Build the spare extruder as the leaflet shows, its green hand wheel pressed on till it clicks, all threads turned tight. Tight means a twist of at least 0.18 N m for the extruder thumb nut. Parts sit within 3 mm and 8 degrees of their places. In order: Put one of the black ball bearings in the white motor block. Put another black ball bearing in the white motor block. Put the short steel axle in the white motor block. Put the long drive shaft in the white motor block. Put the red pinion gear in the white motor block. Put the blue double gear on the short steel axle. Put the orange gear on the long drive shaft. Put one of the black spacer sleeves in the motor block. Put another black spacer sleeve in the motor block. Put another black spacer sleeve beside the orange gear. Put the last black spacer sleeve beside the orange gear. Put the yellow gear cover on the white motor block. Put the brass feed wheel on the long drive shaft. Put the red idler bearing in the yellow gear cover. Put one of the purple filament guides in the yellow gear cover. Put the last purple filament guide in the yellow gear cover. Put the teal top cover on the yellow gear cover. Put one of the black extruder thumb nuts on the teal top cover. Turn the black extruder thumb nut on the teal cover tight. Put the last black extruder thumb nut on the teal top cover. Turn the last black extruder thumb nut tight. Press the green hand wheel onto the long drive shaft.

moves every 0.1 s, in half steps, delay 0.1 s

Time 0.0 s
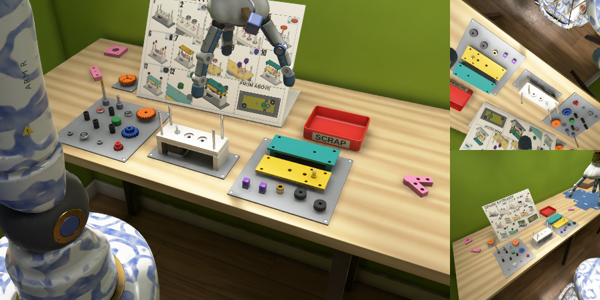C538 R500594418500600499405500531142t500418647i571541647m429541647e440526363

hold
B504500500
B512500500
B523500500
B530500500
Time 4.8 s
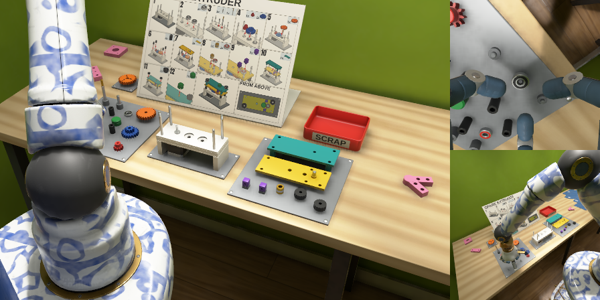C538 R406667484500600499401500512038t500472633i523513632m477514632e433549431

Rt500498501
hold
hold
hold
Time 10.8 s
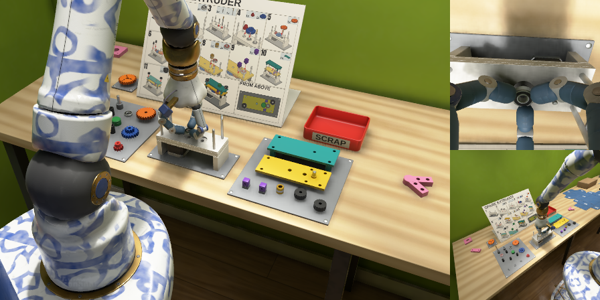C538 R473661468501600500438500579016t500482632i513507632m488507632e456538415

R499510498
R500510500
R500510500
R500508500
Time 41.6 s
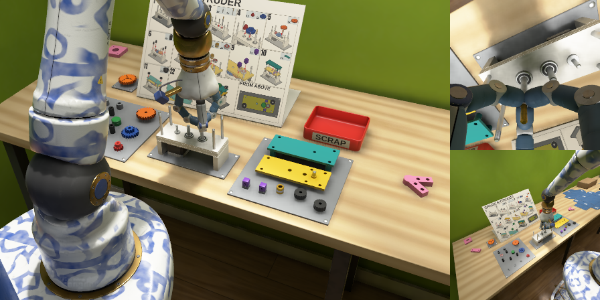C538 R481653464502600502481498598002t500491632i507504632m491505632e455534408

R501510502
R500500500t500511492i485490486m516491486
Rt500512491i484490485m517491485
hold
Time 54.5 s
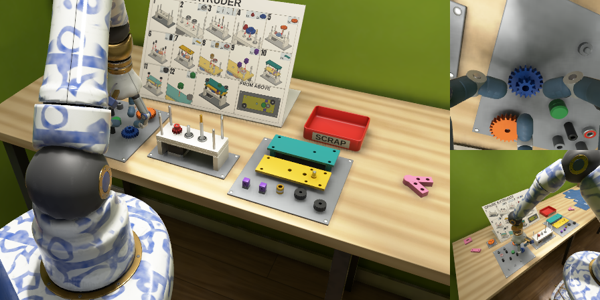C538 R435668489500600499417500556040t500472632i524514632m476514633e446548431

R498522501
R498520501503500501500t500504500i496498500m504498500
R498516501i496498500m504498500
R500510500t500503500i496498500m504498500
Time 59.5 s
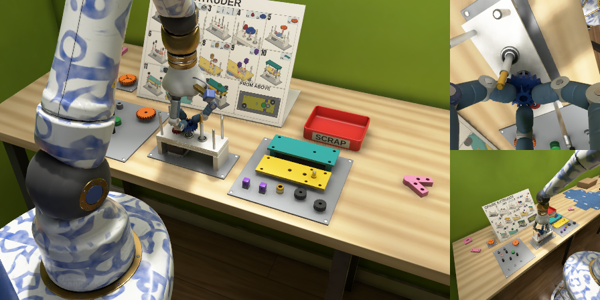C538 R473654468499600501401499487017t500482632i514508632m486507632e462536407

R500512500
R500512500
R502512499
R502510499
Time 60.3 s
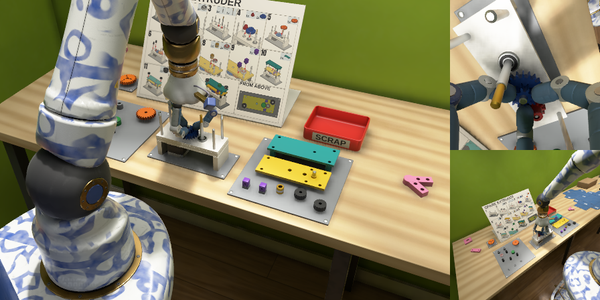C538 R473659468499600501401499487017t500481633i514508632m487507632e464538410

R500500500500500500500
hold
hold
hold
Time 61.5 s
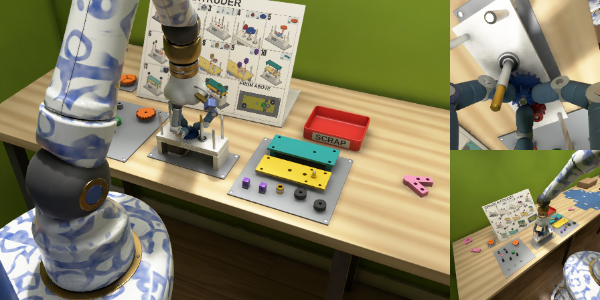C538 R473659468499600501401499487018t500481632i515508632m486507632e464538410

R500454500t500496500i505503500m495503500
R500456500
R500474500m496502500
R500490500m498501501
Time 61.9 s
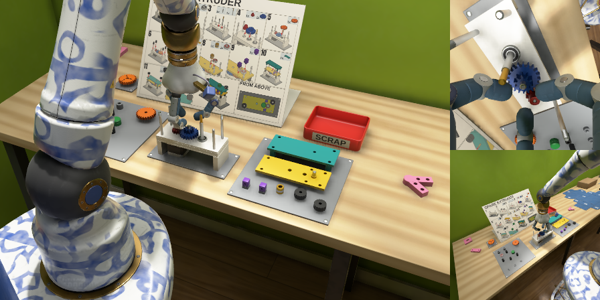C538 R473651468499600501401499487027t500477633i519510632m483510632e461535406

hold
R500500500
R500496500t500498500i502502500m497502500
R498478501500504500500t500493500i507505500m493504500
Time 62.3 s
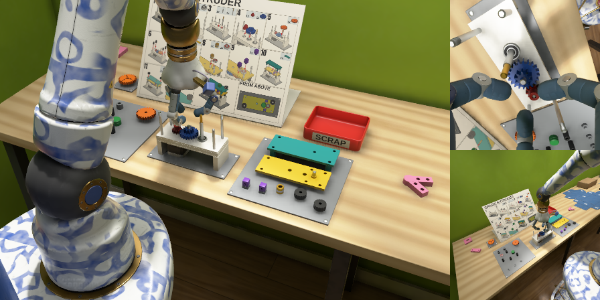C538 R473650468499600501401499487030t500476632i520511632m481511633e461535405

R493456509500508500500t500489504i511507506m488507505
R477444528500514500500t500487509i514508511m486508511
R461448551500520500500t500488510
R447478568500524500500t500492507
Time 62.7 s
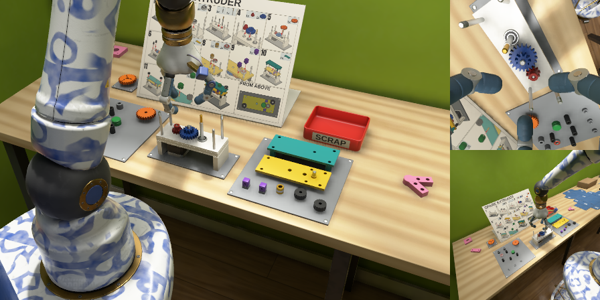C538 R470641472499600501400499494057t500464639i532519640m468519640e458533403

R439512578498526501500i502501502m498501502
R437540582498526501500t500498502
R440550579500526500500t500499500
R443556573502526499500
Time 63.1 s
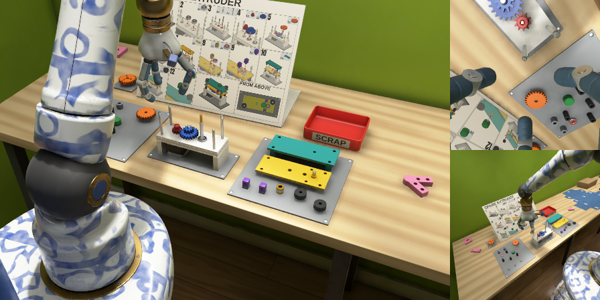C538 R458644488500600500401500513067t500458644i536521643m464521644e457538415

R445560572502526499500
R447566568503526501500
R454570560501524502500
R467568543501520502500
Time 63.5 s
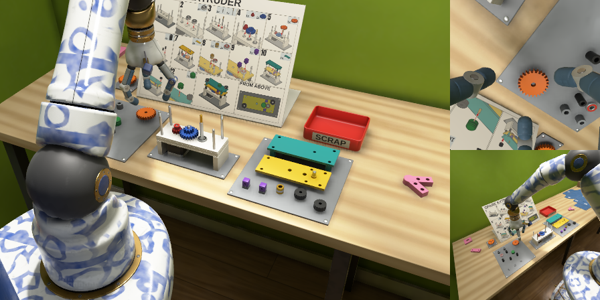C538 R446657502500600500405500531067t500458644i536521644m464521644e454549431

R482560525502514499500
R493546511
R499530503
R500514500
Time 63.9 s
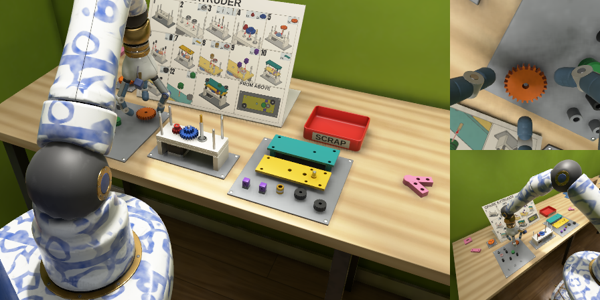C538 R443668507501600500408501539067t500458644i536521644m464521644e451558440

hold
hold
hold
R500508500t500505495i495497494m504498494
R499518498t500506494
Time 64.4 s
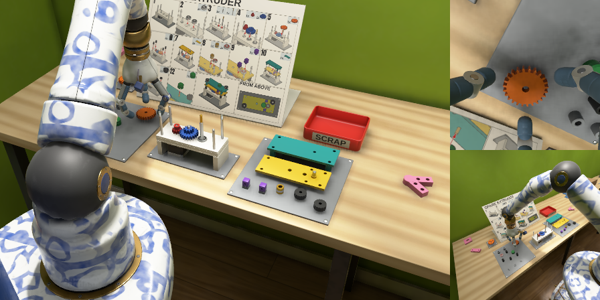C538 R443669507501600500408500539067t500458644i536521643m464521644e451559440

R497522499t500505494i496498494m504498494
R497520499501500502500t500503496i496498494m504498494
R500516500i496498495m504497495
R502512499t500502498i496498496m504497496
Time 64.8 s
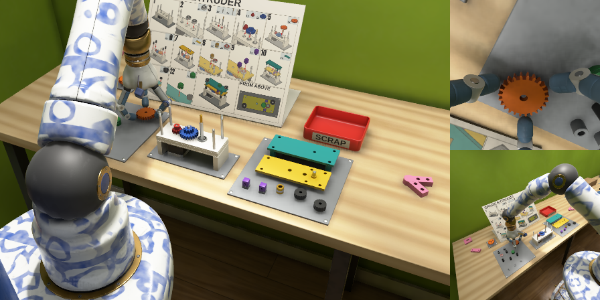C538 R442674507500600500408500539053t500465637i530517635m470517636e451561442

Rt500502498i496498498m504498498
Rt500503497i496498499m500501500
Rt500503497i501500500m500501500
Rt500502500i499499499m501500499
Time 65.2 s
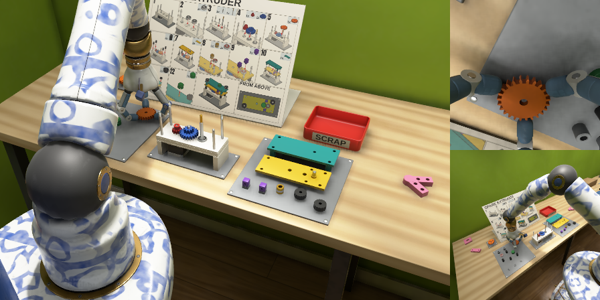C538 R442675507500600500408500539048t500467634i526515633m472516633e451561442

Rt500502501i495497497m506496497
Rt500505500i489494495m510493495
Rt500508498i487493494m512492494
Rm511494495
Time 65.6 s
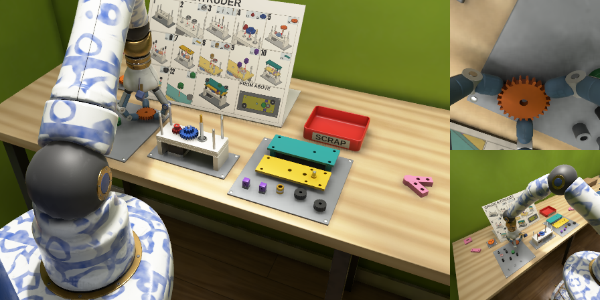C538 R442675507500600500408500539046t500468635i526515632m473515632e451561442

Ri489494495
hold
R500498500
R500486500
R500472500
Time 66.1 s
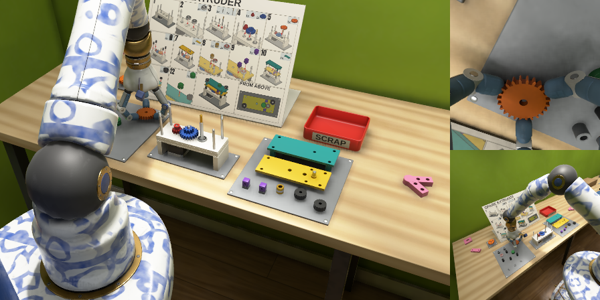C538 R442674507500600500408500539045t500468635i525514632m473514632e451561442

R499458498
R502448496
R514434485500502500500t500508497m512496496
R529424467500504500500
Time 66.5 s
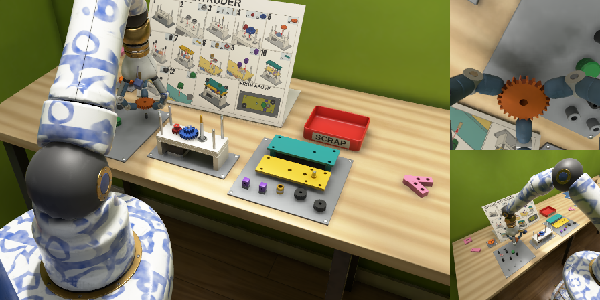C538 R443665506500600501408500539045t500468635i525514632m473514632e451557439

R549428445498506501500
R563438430498506501500
R570450422498506501500
R571456419499506498500
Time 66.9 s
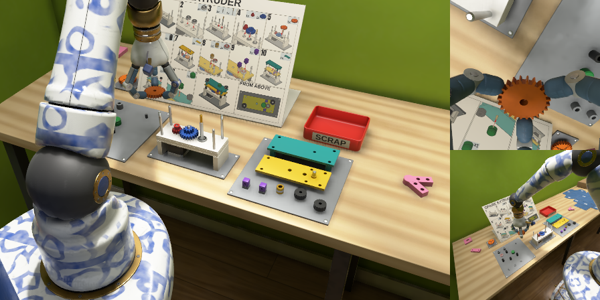C538 R453651494499600501409499542045t500469635i525514632m473515633e455546427

R572462418499508498500
R576464416497508499500
R576468416498506501500
R573472420498506501500
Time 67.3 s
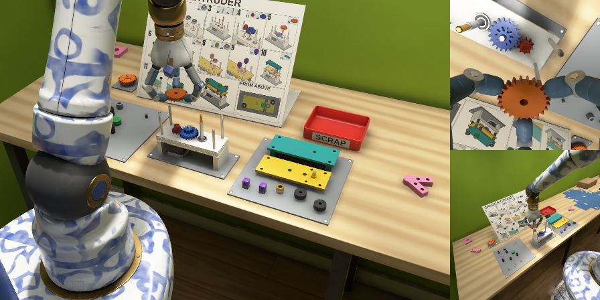C538 R468643478500600501412499547045t500469635i526514632m473515633e457536411

R562482431
R547494446497504499500
R528506469t500508496i489495496m511496495
R510514489
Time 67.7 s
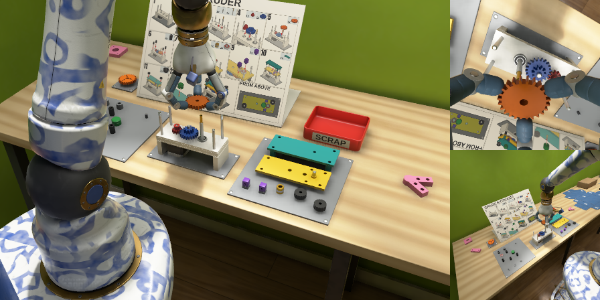C538 R480640464499600501413499550045t500469635i526514632m473515633e457532400

R500516500
R498512501
R500504500
hold
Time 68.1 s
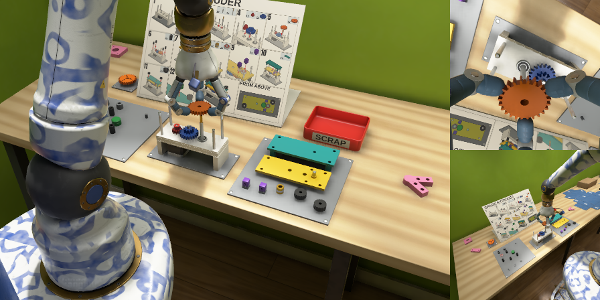C538 R480643464499600500413499550045t500469634i526515633m474515633e458532401

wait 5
R500502500503502501500
R503504501508506502500
R504508502510508501500
R503510501
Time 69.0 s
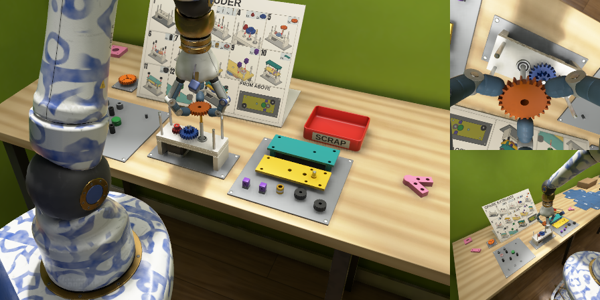C538 R481643464499600503414498551045t500469634i526515633m474515633e458532400

R500512500
R500510500t500507497i488495494m511496495
R500510500
R500510500
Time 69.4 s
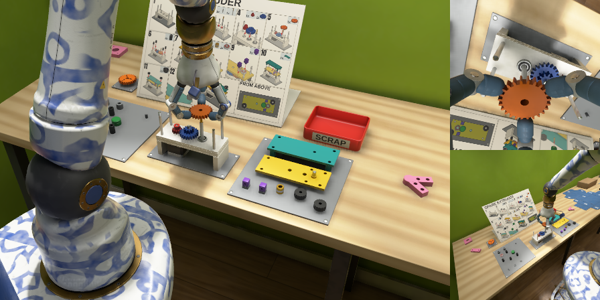C538 R481646464499600505415496553045t500469634i526515633m474516633e458532401

R500512500
R500512500
R500512500
R499510498
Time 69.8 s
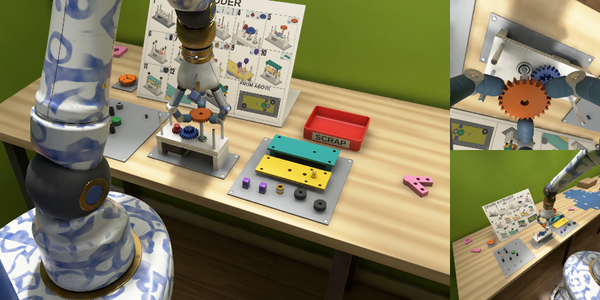C538 R481648464499600505415496553045t500469634i526515633m474516633e459533402

R499510498
R500510500
R503512501
R502512499
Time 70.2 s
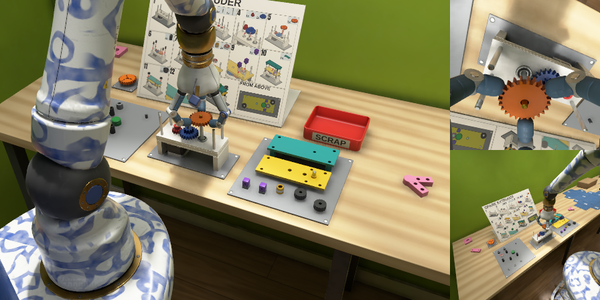C538 R481650464499600505415496553045t500469634i526515633m474516633e460534403

R500510500
R500510500
R500512500
R500512500
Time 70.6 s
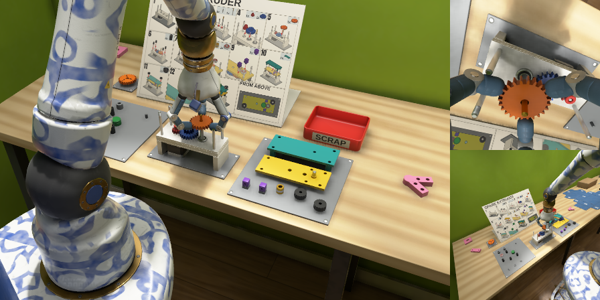C538 R481653464499600505415496553045t500469634i526515633m474516633e461534404

R500510500
R500510500
R500510500
R500512500
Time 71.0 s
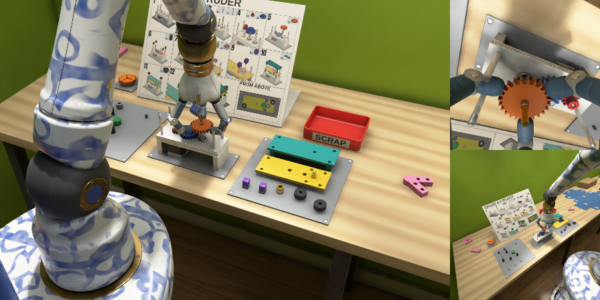C538 R481655464499600505415496553045t500469634i526515633m474516633e462535406

R500512500
R500512500
R500510500
R502510499
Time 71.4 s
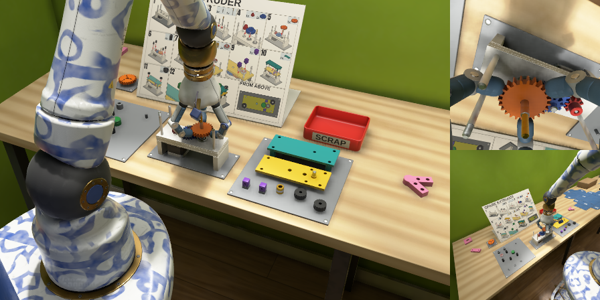C538 R481658464499600505415496553045t500469634i526515633m474516633e463536407

R502510499
R500512500
hold
R500504500
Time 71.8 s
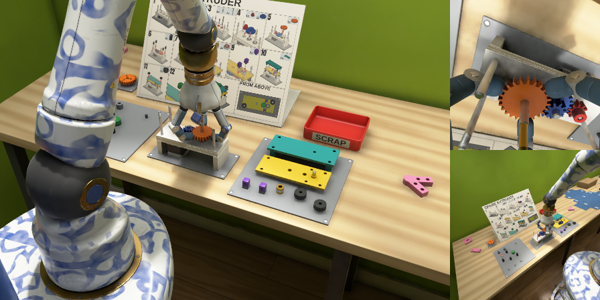C538 R481660464499600505415496553045t500469634i526515632m474516633e464537409

R500500500
hold
hold
Rt500506498i488496495m512496495
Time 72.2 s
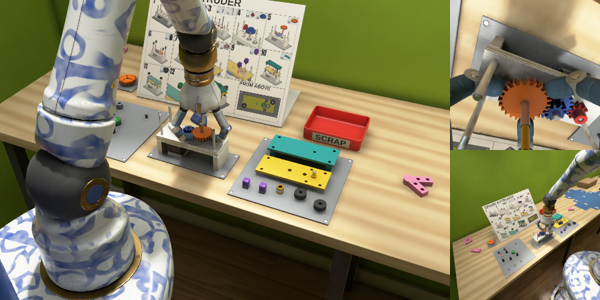C538 R481660464499600505415496553045t500469634i525516632m474516633e464537409

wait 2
R500502500t500505497i492497497m508497497
R500504500t500501500i498499500m502499500
Rt500499500i501500500m499500500
R500500500t500498500i501500500m499501500
R500488500t500498500i501501501m499501501
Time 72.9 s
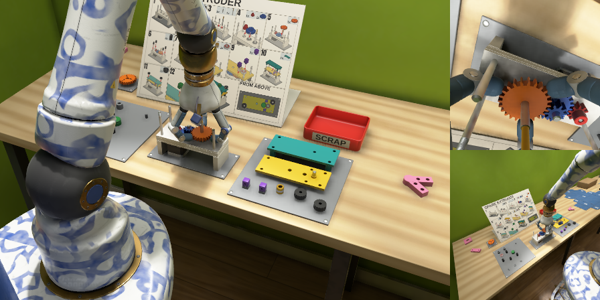C538 R481660464499600505415496553047t500468634i527516632m472516633e464537409

R500478500t500497500i502501502m498501502
R499480498t500494504i504503506m496502506
Rt500497503i504502505m497501504
Rt500499502i502501503m499500502
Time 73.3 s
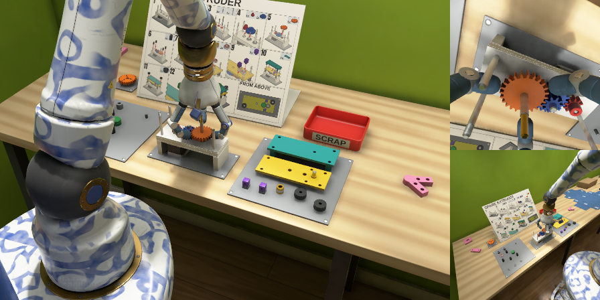C538 R481657464499600505415496553056t500464636i530518636m469518637e463536407

Ri500499500
R500496500t500503499i498498497m503498497
R500480500t500511496i493495495m507496495
R500460500t500512496i490494495m510494495
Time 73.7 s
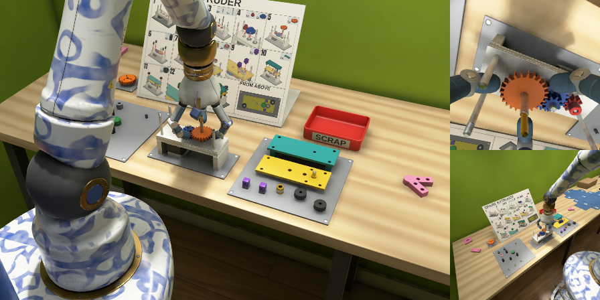C538 R481657464499600505415496553053t500465636i530518636m470517636e462536407

R496436500500506500500t500499500i499499500m501500500
R485422506500512500500t500498500i496498497m504498497
R462422518498516501500t500495499i497498499m504498499
R439436527497518499500t500505498
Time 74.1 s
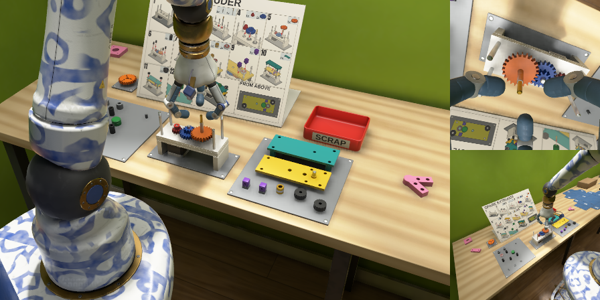C538 R479643465500600505419496558042t500470635i524514633m476514633e458532400

R420468538497520499500t500499500i498498499m502499499
R409500542498520501500t500503498i494496497m506497497
R407526543497522502500t500502499i500500501m500500501
R411540541498522501500t500506498i497498499m503498499
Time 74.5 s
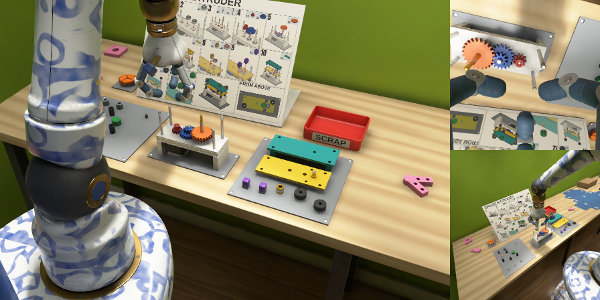C538 R462638473501600503428498569032t500471633i519511631m481511631e452531401

R412548540499520503500t500508497i494497497m506496497
R414550539499520503500t500500501i501501501m499500501
R416550538498520501500t500501500i498499500m502499500
R416552538498522501500t500499502i504503503m495503503
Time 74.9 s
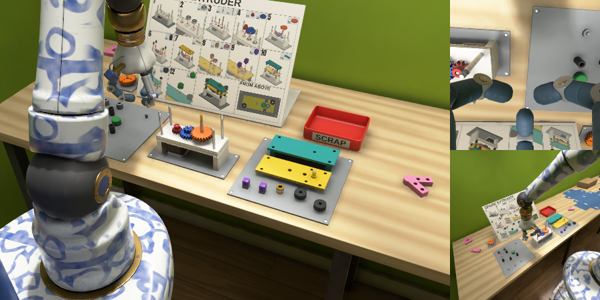C538 R444648481501600501439499579025t500477631i517510631m483509631e449536413

R417554537499522503500
R422554537501520502500t500500501
R439550527501514502500
R459546517501508502500
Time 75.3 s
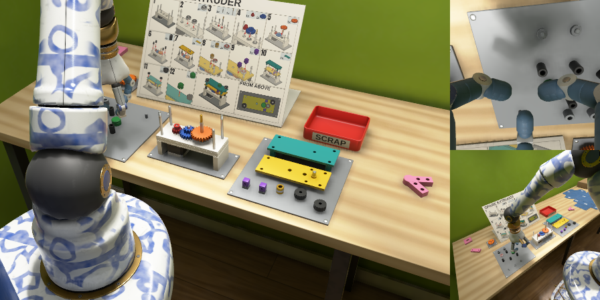C538 R427659489501600500451500587030t500477632i520512633m480512633e443544426

R480536509501504502500
R493526504
R500514500
hold
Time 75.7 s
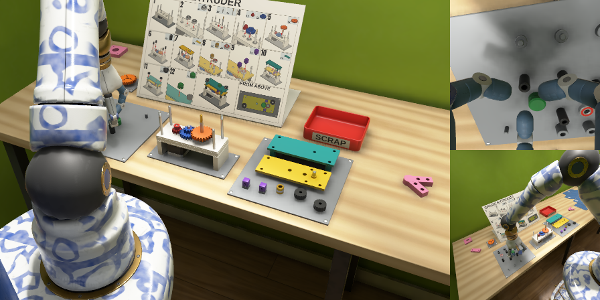C538 R423666490500600500454500589031t500477633i520512633m479512633e440548431

hold
hold
R501508502t500504500i498498500m502499500
R501516502t500506500i496497500m504497500
R501522502
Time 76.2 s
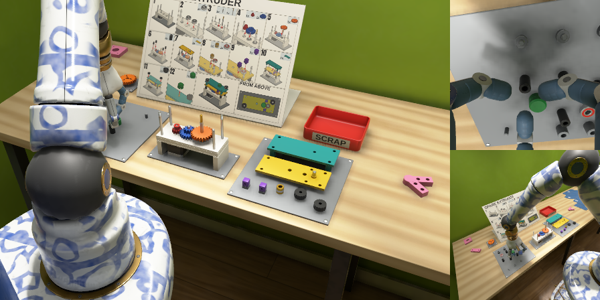C538 R424667490500600500454500589030t500477633i520512633m480512633e440549432

R501520502t500504500i496497500m504497500
R501516502t500503500i495498500m505498500
R500510500t500503500i495498500m505498500
R500504500t500504500i495498500m505498500
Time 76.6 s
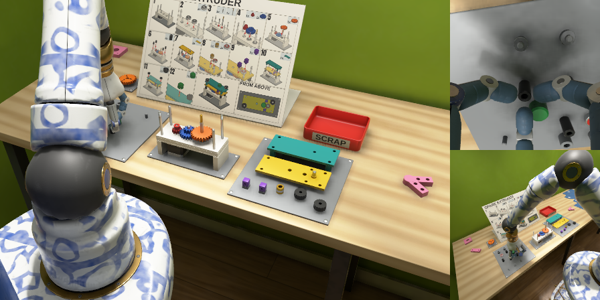C538 R424671491500600500454500589018t500483633i515508633m484509633e440551434

Rt500504500i496497500m505497500
R500500500t500504500i496497500m504497500
Rt500505500i496497500m505497500
Rt500502498i497498497m503498497
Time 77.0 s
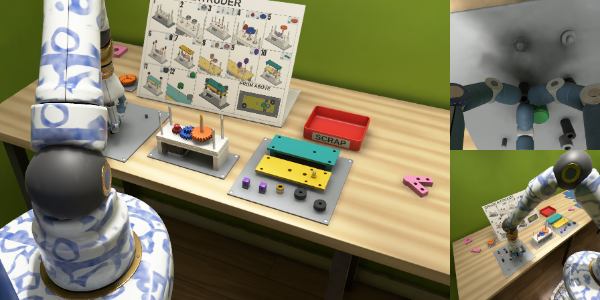C538 R424672491500600500454500589009t500487633i510506633m489506633e440551434

Rt500503497i495497496m505497496
Ri495497495m504497495
Rm504497496
Rt500504497m505497496
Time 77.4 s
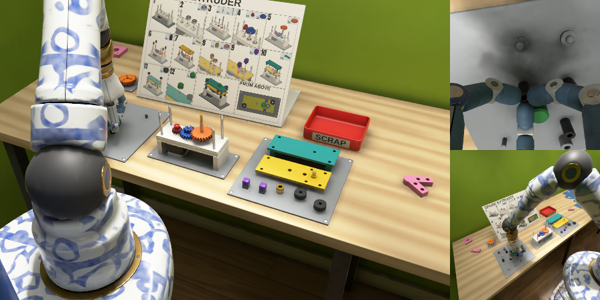C538 R424672491500600500454500589008t500487633i509506633m490506633e440551434

Ri494496496m506496496
R500500500
R500488500t500506497i493495495m507495495
R503474498
R525458492500496500500t500507496i492495494m509495494
